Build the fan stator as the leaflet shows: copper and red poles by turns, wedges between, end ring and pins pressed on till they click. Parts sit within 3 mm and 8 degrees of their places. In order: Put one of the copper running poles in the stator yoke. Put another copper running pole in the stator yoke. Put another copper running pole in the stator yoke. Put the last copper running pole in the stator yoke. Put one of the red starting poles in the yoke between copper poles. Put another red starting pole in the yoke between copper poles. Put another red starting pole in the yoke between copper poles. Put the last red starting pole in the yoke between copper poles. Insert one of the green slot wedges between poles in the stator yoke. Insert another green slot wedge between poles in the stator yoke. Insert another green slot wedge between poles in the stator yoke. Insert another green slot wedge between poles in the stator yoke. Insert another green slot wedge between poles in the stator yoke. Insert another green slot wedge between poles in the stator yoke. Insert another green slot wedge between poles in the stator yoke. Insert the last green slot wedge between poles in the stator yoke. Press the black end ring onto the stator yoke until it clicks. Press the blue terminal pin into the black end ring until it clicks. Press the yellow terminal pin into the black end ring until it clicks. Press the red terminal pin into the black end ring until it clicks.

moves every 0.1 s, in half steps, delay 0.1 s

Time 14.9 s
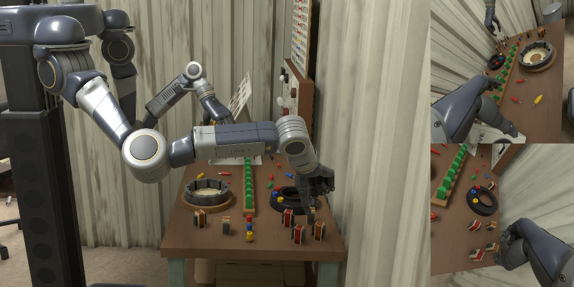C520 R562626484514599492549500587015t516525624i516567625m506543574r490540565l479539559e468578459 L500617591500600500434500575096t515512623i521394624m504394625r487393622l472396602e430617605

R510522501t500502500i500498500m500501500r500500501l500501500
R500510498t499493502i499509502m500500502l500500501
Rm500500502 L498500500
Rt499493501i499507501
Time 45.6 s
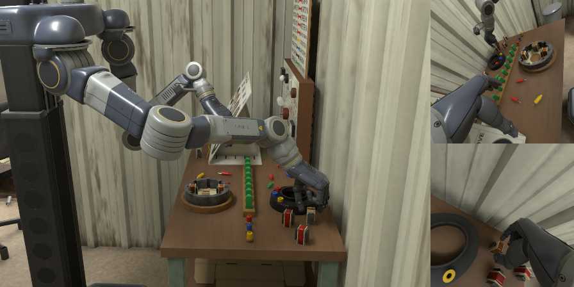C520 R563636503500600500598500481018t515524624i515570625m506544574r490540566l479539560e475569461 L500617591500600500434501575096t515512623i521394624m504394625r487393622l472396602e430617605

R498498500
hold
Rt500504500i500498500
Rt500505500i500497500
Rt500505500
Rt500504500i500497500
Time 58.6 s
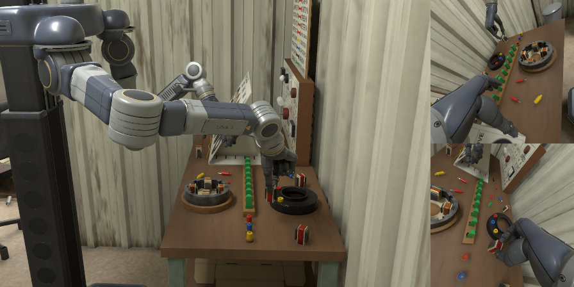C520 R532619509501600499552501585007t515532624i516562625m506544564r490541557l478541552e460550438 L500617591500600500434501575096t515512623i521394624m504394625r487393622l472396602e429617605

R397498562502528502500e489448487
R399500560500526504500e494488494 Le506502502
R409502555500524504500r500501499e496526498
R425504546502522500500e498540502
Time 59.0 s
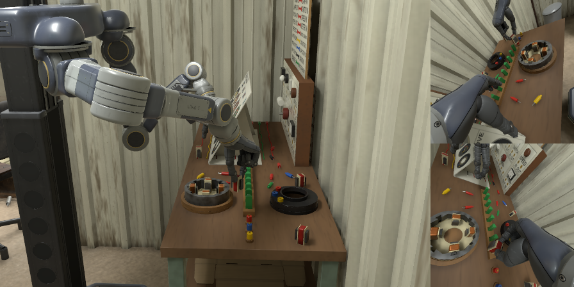C520 R510619522499600499568501574007t515532624i516562625m506545563r490542556l478542551e458547436 L500617591500600500434500575096t515512623i521394624m504394625r487393622l472396602e430617605

R450514529500516500500e502538506
R475518514500508500500e502530508
R492512506
R496504502
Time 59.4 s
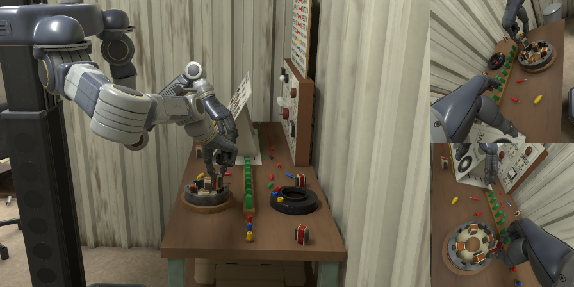C520 R502622527500600500574501567007t515532624i516562625m506545563r490543556l478542551e458553437 L500617591500600500434501575096t515512623i521394624m504394625r487393622l472396602e430617605

R498500500
hold
hold
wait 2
R498502500502504500500
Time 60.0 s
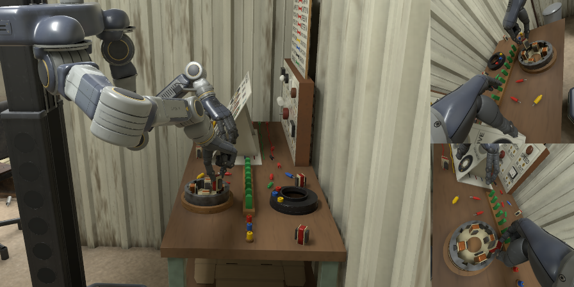C520 R501622527499600500574501567007t515532624i516562625m506545563r490543556l478542551e458553437 L500617591500600500434500575096t515512623i521394624m504394625r487393622l472396602e430617605

R498506500504506498500
R496510498504504498500
R496514500
R498512500
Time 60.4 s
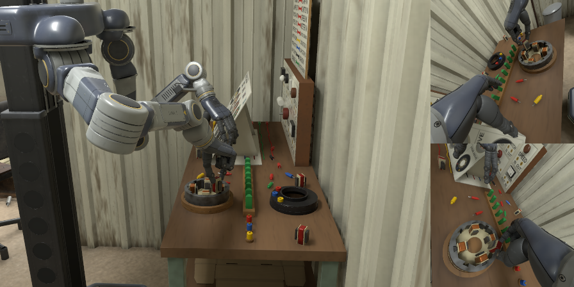C520 R501624527500600502576498565007t515532624i516562625m506545563r490543556l478542551e456556436 L500617591500600500434500575096t515512623i521394624m504394625r487393622l472396602e430617605

R498510500
R498510500
R498510500
R500506500
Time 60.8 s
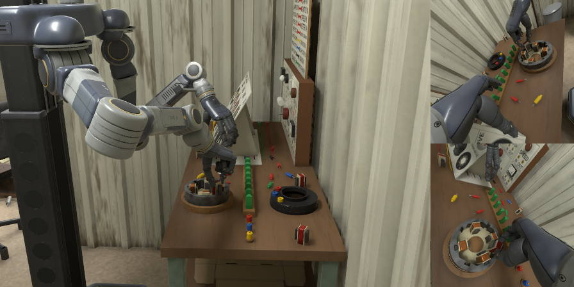C520 R501627527500600502576498565007t515532624i516562625m506545563r490543556l478542551e456559436 L500617591500600500434500575096t515512623i521394624m504394625r487393622l472396602e430617605

hold
hold
hold
R498506502
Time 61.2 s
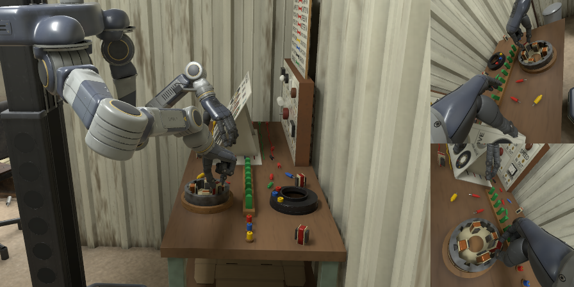C520 R501628527500600502576498565007t515532624i516562625m506545563r490543556l478542551e456559436 L500617591500600500434500575096t515512623i521394624m504394625r487393622l472396602e430617605

R498512502
R498514500t502513496
R498512500
R498510500
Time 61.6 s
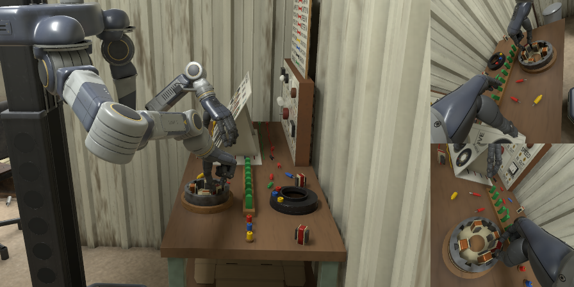C520 R501631527500600502576498565007t516532624i516562625m506545563r490543556l478542551e455562437 L500617591500600500434500575096t515512623i521394624m504394625r487393622l472396602e430617605

R498506500
R498502500
R498500500
hold
hold
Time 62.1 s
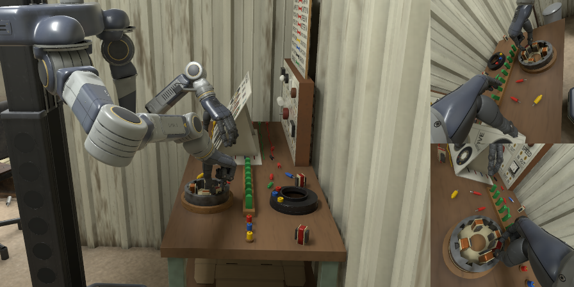C520 R501632527500600502576498565007t516532624i516562625m506545563r490543556l478542551e455562437 L500617591500600500434500575096t515512623i521394624m504394625r487393622l472396602e430617605

Rt501507498i501493498
Rt499500500i500499500
Rt500498500i500502500
Rt500497500i500503500
hold
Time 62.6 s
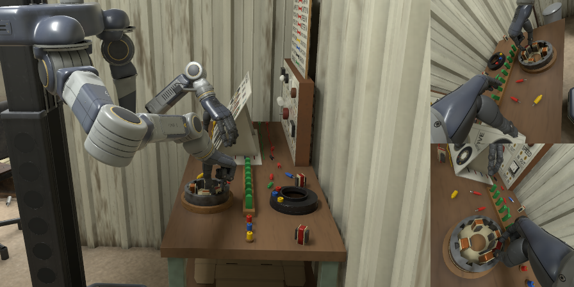C520 R501632527500600502576498565009t515530624i516564626m506545563r490543556l478542551e455562437 L500617591500600500434500575096t515512623i521394624m504394625r487393622l472396602e430617605

hold
Ri499501500m500499505r500500503l501498502
Rm500498507r500499504l500499503
R498492500m500498507r500498507l501498506
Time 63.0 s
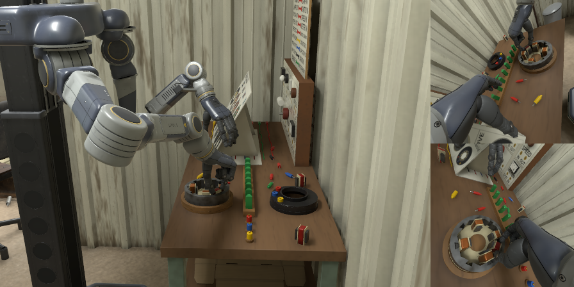C520 R501632527500600502576498565012t515528624i516566626m506544565r490542557l478541552e455562437 L500617591500600500434501575096t515512623i521394624m504394625r487393622l472396602e430617605

R498480500m500500504r500499504
R508476492500498500500t500499501m500501504r500500504l500500503e508466496
R523484479500496500500m500500502r500500502l500500502
R544494459500492500500t500499500m500500502r500500502l500500502
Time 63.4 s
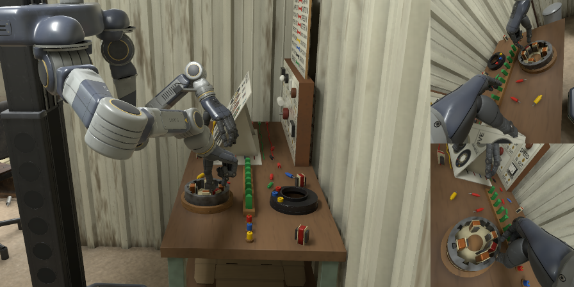C520 R503628526500600502576498565013t515527624i515567626m507544572r490541563l478540557e456559436 L500617591500600500434500575096t515512623i521394624m504394625r487393622l472396602e430617605

R561500440498488502500m500500502r500500502
R574498430498486500500r500500502
R580496429500486498500r500499501
R578496429500488498500
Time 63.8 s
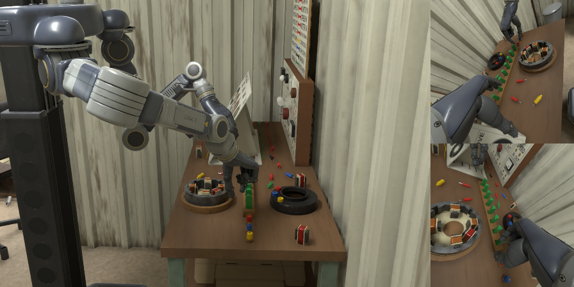C520 R519628511500600501569499573013t515527624i515567626m507543574r490541566l478539559e458544436 L500617591500600500434501575096t515512623i521394624m504394625r487393622l472396602e430617605

R578496427500486500500
R582498423500484500500
R584500421500482500500
R584500423498482500500e536538536
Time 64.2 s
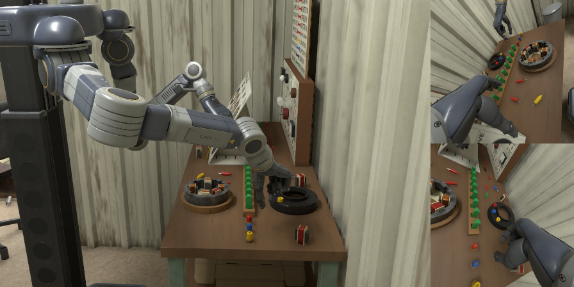C520 R538628494499600501560499580013t515527624i515567626m507543574r490540566l478539559e458556437 L500617591500600500434500575096t515512623i521394624m504394625r487393622l472396602e430617605

R578498427498486498500e545520541
R566498438498488498500e545512545
R540506460498492498500
R517510483
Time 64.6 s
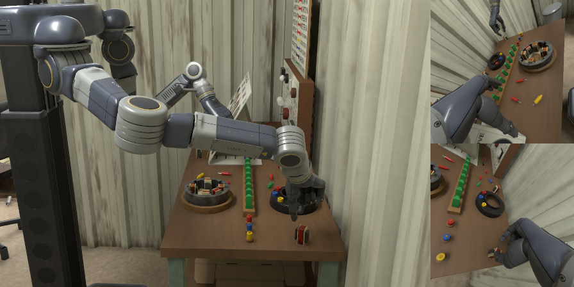C520 R551628481499600501553500585013t515527624i515567626m507543574r490540566l478539559e465559444 L500617591500600500434500575096t515512623i521394624m504394625r487393622l472396602e429617605

R504506494
R500500498
hold
hold
hold
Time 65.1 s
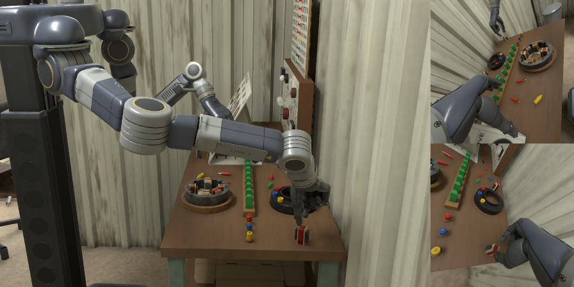C520 R552629480500600500553500585013t515527624i515567626m507543574r490540566l478539559e467561447 L500617591500600500434500575096t515512623i521394624m504394625r487393622l472396602e429617605

R498506500500498500500t500498500i500503500
R498514498
R498522500t500498500
R500524500
R500520502
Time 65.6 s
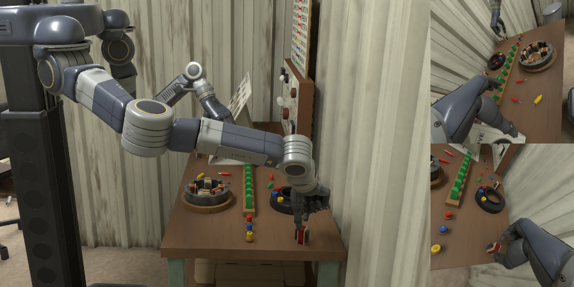C520 R553633480500600500552500586017t515525624i515569626m507544574r490540566l478539559e468563448 L500617591500600500434500575096t515512623i521394624m504394625r487393622l472396602e430617605

R498516502
hold
hold
R498498500
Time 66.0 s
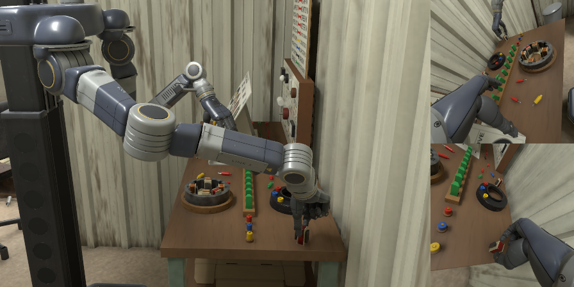C520 R553636480500600500552500586017t515524624i515569626m507544574r490540566l478539559e468565449 L500617591500600500434500575096t515512623i521394624m504394625r487393622l472396602e430617605

hold
Rt500504500i500495500
Rt500505500i500494500
Rt500505500i500494500
Rt500504500i500494500
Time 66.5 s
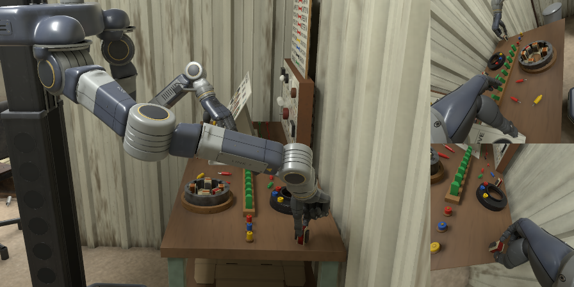C520 R553636479500600500552500586012t515527624i515566626m507544574r490540566l478539559e468565449 L500617591500600500434500575096t515512623i521394624m504394625r487393622l472396602e430617605

Rt500504500i501494500
Rt500500499i500497499
R498498500498500500500t500506498i501493497m500500499r500500499
Rt501512497i502488496m500500497r500500497l500500497
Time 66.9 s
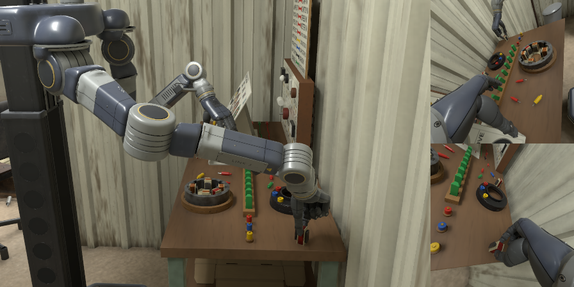C520 R553636479500600500552500586009t515529624i515562626m507544574r490540566l478539559e468565449 L500617591500600500434500575096t515512623i521394624m504394625r487393622l472396602e430617605

R498498502t501515496i502486496l501500497
Ri502487496m500500497r500500497
R496496502t501514496i502486495m500500497r500500497l501501498
R496482502m500500497l500500498
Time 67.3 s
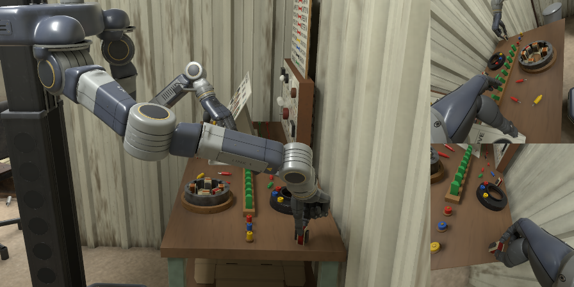C520 R553636479500600499552501586007t515530624i516561626m507544571r490540563l479540556e468564449 L500617591500600500434500575096t515512623i521394624m504394625r487393622l472396602e430617605

R494466502500498500500m500500497r500500497l500500498
R479442515500488500500t502515496m500500497r500500497l500500498e489464479
R458428531500478500500
R431440550500464500500m500500497r500501498l500501498
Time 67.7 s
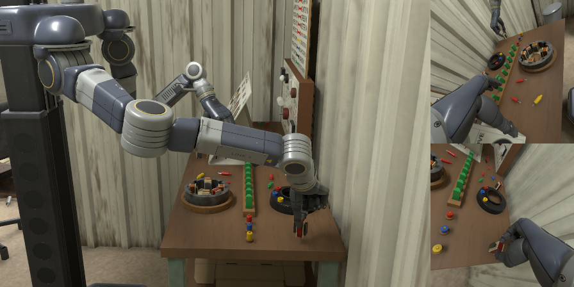C520 R551629481500600499549501587007t515530624i516561625m507544567r490540559l479540554e467561446 L500617591500600500434500575096t515512623i521394624m504394625r487393622l472396602e430617605

R412464563502454500500e479484475
R404484570502448500500m500500497r500501498l500501498
R402494572500446502500
R400498574500446502500e496506498
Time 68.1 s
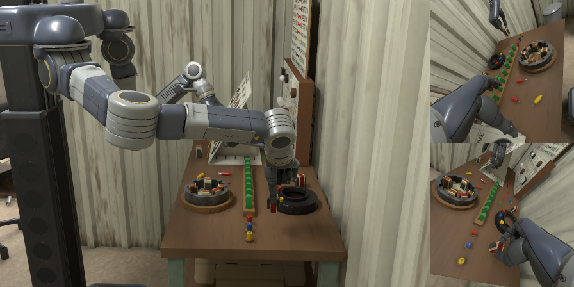C520 R531620495501600500514500599007t515530624i516561625m507544564r490541557l478541551e461556440 L500617591500600500434500575096t515512623i521394624m504394625r487393622l472396602e430617605

R400500574500446502500m500501499r499502499e502500502
R400500572500446502500e506502506
R400500572502446502500e513504511
R402500572502448502500e519504517
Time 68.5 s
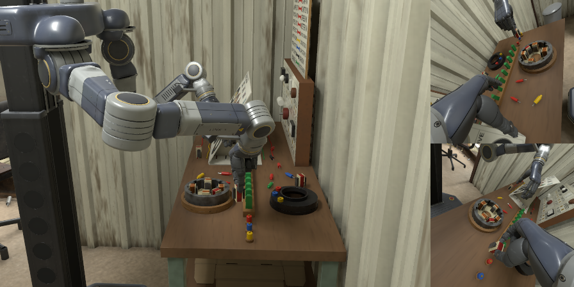C520 R510620511500600499473501596008t515530624i516561625m507545563r490542556l478541551e462556440 L500617591500600500434500575096t515512623i521394624m504394625r487393622l472396602e430617605

R404498572500448500500e525502523
R412498565500452500500e530502528
R425500554500460502500e530504530
R450506535500474502500e521504523
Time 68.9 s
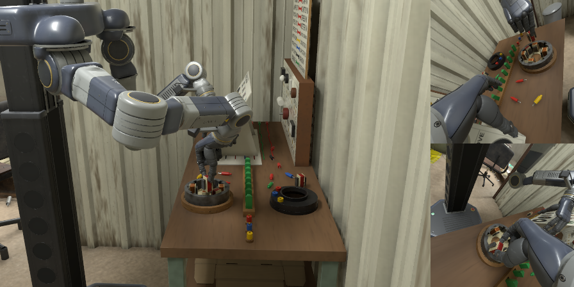C520 R490621525500600500440500580008t515530624i516561625m507545562r490543556l478541551e467557446 L500617591500600500434501575096t515512623i521394624m504394625r487393622l472396602e430617605

R477508517500488500500e509510512
R492506504e502510506
Re500502500
L498498500
